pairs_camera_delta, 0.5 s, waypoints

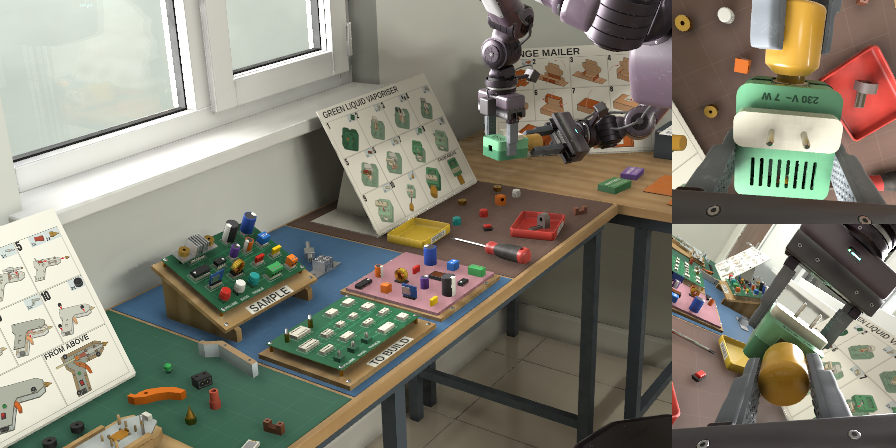R 438 -182 2033, -90 16 -40, -33 -85 41, 35. L 362 -170 1999, 6 93 36, 43 30 -85, 66. Base. Camera 1478, -6 -93 -36

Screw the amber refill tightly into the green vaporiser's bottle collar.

R: position x=+0 y=+1 z=+0 rotation rx=-46.5 ry=+7.8 rz=-21.1 grip=-35 | L: position x=+0 y=-1 z=+0 rotation rx=+0.1 ry=+0.0 rz=-0.1 grip=-10 | base forward=+0 left=+0 turn_left=+0.0
